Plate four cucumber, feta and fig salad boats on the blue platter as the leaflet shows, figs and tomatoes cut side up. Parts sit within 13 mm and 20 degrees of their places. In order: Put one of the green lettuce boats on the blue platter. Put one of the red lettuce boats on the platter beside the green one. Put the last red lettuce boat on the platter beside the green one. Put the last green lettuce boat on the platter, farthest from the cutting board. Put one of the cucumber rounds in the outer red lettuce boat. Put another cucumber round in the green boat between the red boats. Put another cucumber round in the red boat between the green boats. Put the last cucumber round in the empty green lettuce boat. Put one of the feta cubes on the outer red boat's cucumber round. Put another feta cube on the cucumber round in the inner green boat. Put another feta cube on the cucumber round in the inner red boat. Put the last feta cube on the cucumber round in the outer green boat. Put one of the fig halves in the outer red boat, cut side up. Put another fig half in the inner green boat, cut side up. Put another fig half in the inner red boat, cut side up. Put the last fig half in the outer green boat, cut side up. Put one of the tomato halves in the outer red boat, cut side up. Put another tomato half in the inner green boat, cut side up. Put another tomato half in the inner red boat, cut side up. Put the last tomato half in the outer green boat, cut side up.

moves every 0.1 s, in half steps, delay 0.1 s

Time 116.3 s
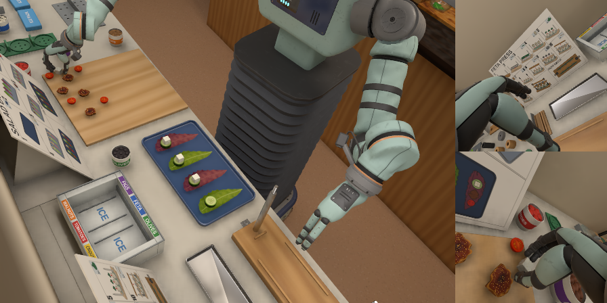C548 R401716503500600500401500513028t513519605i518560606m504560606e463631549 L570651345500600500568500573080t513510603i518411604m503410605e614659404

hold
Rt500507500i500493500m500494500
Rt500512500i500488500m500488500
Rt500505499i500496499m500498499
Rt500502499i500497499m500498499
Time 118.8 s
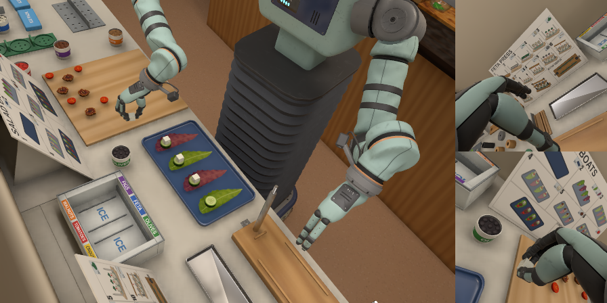C548 R472699442500600500405500468012t512526605i518551606m504551605e468636517 L570652344500600500568500573080t513510603i518411604m503410605e614659404

R599498419500480500500e546518414
R599496419500480500500e552514415
R597496421498482500500e559512419
R597496421498484500500e567506419
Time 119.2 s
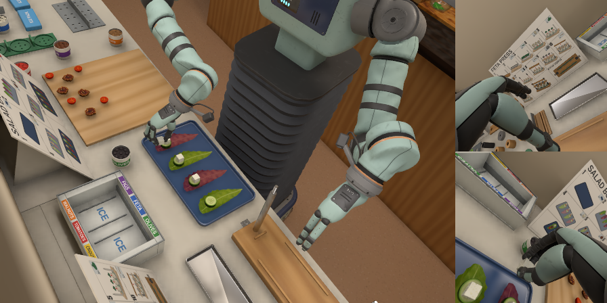C548 R492699425500600500410500455012t512526605i518551606m504551605e476639503 L570652344500600500568500573080t513510603i518411604m503410605e614659404

R597496419498484498500e575502422
R597496419498484498500e582498425
R594498423498484500500e589494430
R590502426498486500500e595484433
